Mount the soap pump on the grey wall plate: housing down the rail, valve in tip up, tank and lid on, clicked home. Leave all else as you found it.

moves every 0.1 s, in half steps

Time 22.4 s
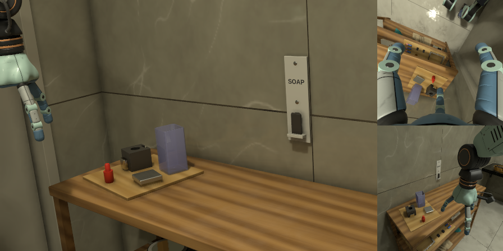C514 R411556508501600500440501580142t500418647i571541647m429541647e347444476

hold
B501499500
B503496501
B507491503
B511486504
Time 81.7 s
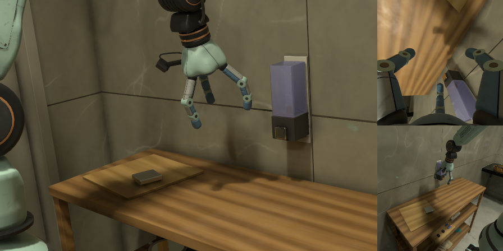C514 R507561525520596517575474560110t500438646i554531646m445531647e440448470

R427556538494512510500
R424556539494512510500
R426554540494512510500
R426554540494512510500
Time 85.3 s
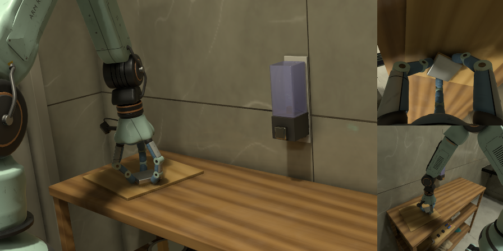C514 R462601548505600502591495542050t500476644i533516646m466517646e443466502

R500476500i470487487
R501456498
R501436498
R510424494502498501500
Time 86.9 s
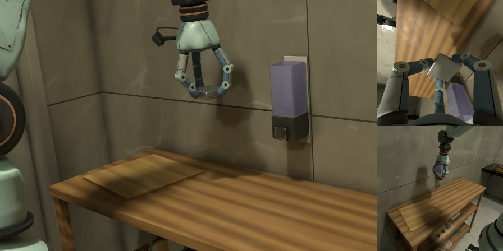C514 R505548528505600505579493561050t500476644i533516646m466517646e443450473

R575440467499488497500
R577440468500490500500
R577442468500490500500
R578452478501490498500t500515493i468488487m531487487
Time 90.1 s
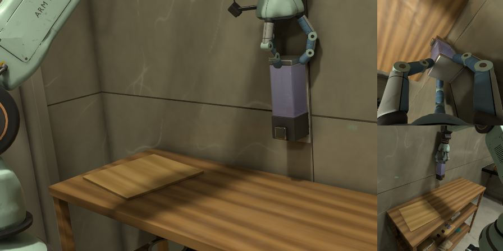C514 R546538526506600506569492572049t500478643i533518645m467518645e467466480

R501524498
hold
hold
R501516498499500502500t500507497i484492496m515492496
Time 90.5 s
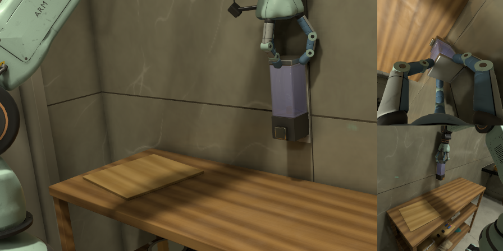C514 R546538526506600506569492572049t500478643i533517645m467518645e467466480

R500510500500500500500t500499500i499500500m501500500
R500506500t500498500i502501500m499501500
R501500498t500496500i503502500m497502500
Rt500483502i508505501m492505501
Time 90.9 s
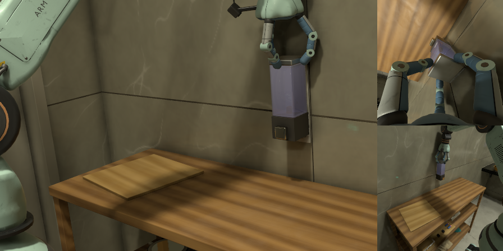C514 R546538525506600506569491572055t500475643i536519645m465519645e467465480

Rt500480503i510508501m489507501
Rt500483503i507506501m495504501
Ri500501500m501500500
R498498499t500491500i501501500m499501500
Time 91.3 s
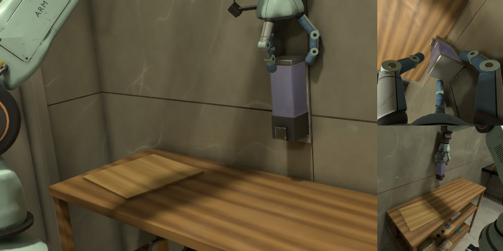C514 R546538525506600506569492572081t500455647i544525647m457524646e467465480

R488492488t500482500i511507500m488507500
R476482477t500471500i522513500m477514500
R466474464t500474501i525515500m474515500
R457470451
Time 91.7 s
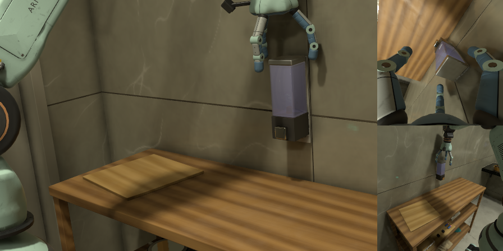C514 R541534521506600506569491572130t500427647i563536647m437536647e461460476

R448470442t500490499
R445472440t500495499
R449476445
R458482452
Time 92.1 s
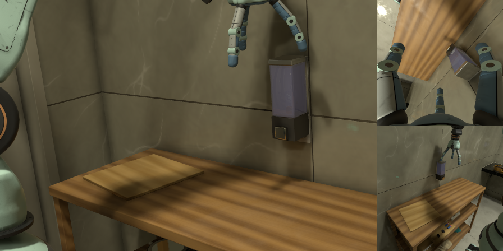C514 R529528508506600506569491572142t500417647i571541647m428541647e448451468

R471488467
R481492477t500501500
R490496489
hold
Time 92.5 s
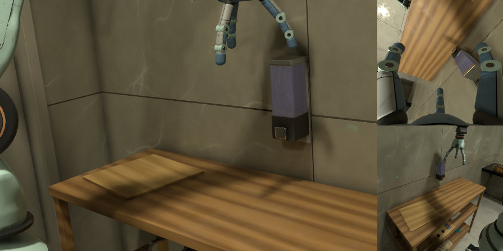C514 R525526503506600506569491572142t500418647i571541647m429541647e443448465

hold
hold
hold
hold
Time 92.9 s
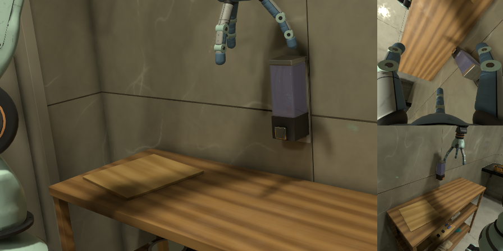C514 R525526503506600506569492572142t500418647i571541647m429541647e443448465

hold
hold
hold
hold
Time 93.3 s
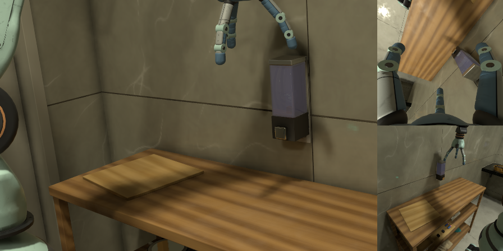C514 R525526503506600506569492572142t500418647i571541647m429541647e443448465

hold
hold
hold
hold
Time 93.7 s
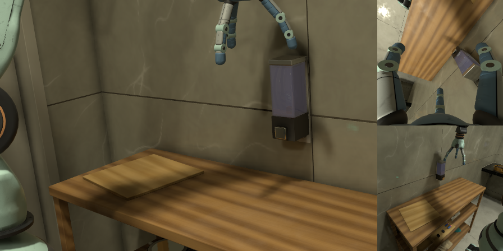C514 R525526503506600506569492572142t500418647i571541647m429541647e443448465

hold
hold
hold
hold
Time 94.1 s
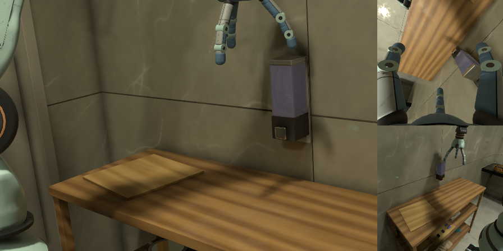C514 R525526503506600506569492572142t500418647i571541647m429541647e443448465

done
